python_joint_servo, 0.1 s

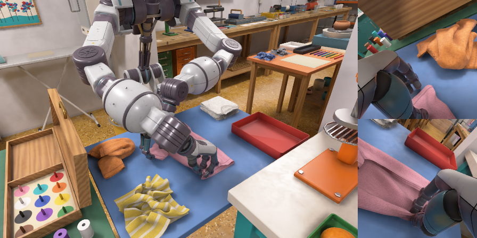R joints 92 34 -82 49 118 -69 -85, 853 -258 21, 0 1 -100, 4 100 1, 0, tips 21 53 151, 33 67 154, 5 66 153. L joints 87 2 -86 77 63 -51 3, 656 -336 30, 0 1 -100, -31 95 1, 45, tips 22 -25 154, 30 -91 154, 6 -91 155. Torso joints 484. Base. Camera 1302 -621 585, -73 46 -51, 55 83 -5
right.servo_j([1.605, 0.601, -1.423, 0.860, 2.063, -1.206, -1.476])
right.gripper.move(0.000)
right.move_thumb(0.021, 0.053, 0.151)
right.move_index(0.033, 0.067, 0.154)
right.move_middle(0.005, 0.066, 0.153)
left.servo_j([1.522, 0.041, -1.497, 1.348, 1.097, -0.887, 0.057])
left.gripper.move(0.045)
left.move_thumb(0.022, -0.025, 0.154)
left.move_index(0.030, -0.091, 0.154)
left.move_middle(0.006, -0.091, 0.155)
torso.move(0.484)
base.move(0.000, 0.000, 0.000)

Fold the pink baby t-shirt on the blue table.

right.servo_j([1.602, 0.597, -1.425, 0.853, 2.060, -1.202, -1.480])
right.move_thumb(0.025, 0.082, 0.138)
right.move_index(0.029, 0.046, 0.144)
right.move_middle(0.007, 0.057, 0.149)
left.servo_j([1.521, 0.041, -1.496, 1.347, 1.097, -0.885, 0.056])
left.move_thumb(0.022, -0.025, 0.153)
left.move_index(0.030, -0.090, 0.154)
left.move_middle(0.006, -0.090, 0.155)
